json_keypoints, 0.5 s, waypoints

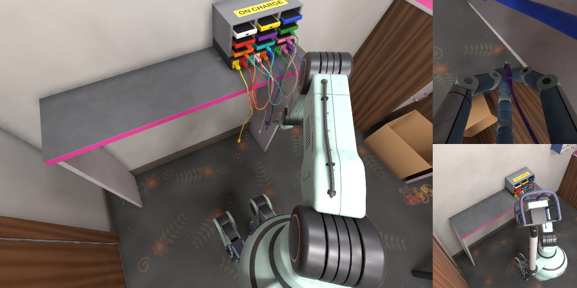R 437 -401 507, 36 -36 -86, 58 -63 51, 3, tips 0 -4 146, 8 11 147, -10 6 147. Base. Head -25 62. Camera 40 183 1389, 43 -20 -88, -42 -91 0
{"arm": {"points": [393.9, -358.0, 610.7, 430.5, -393.9, 501.6, 443.9, -408.6, 513.4], "thumb": [0.0, -4.3, 145.6], "index": [7.7, 11.0, 146.9], "middle": [-9.5, 5.5, 147.1]}, "base": [0.0, 0.0, 0.000], "head": [-0.436, 1.081]}

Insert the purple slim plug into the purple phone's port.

{"arm": {"points": [351.9, -359.7, 672.3, 378.7, -394.2, 560.1, 390.9, -407.9, 569.1], "thumb": [0.0, 11.5, 135.7], "index": [-4.2, -5.5, 137.4], "middle": [-5.6, 0.6, 144.4]}, "base": [0.1, 0.0, 0.000], "head": [-0.434, 1.079]}
